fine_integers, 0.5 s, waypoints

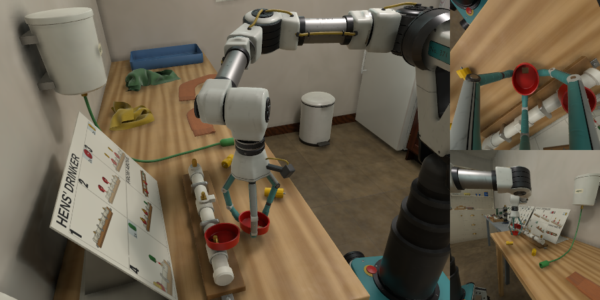R 514 95 40, 0 0 -100, 88 47 0, 55, tips 0 -33 199, 31 18 199, -29 17 199. Base. Camera 573 650 587, -1 -85 -53, -100 5 -6
51366,9544,4032,-16101,-26975,44,5550,0,-3343,19880,3052,1796,19925,-2924,1655,19907,0,0,0

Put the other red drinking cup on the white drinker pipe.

49183,7232,7791,-22489,-22015,60,4081,0,-2245,19645,1351,709,19519,-1399,830,19548,-4,-11,1
